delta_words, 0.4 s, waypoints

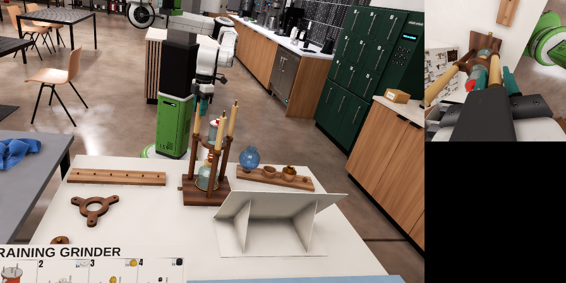R 12 444 1096, 0 100 -1, -56 0 83, 35. Base. Camera 818, 7 47 88, 99 -15 0

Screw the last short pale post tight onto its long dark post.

R right 0 ccw 52
